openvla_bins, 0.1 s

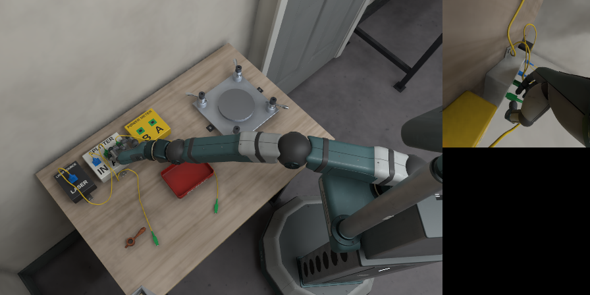R -350 -16 1241, -66 -51 55, -74 59 -33, 11, tips 18 28 107, 18 63 107, 6 45 69. Base. Camera 1199, 6 -42 -91

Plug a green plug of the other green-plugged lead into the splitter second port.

128 126 125 127 129 129 29 128 128 128 128 128 128 128 128 128 128 128 128
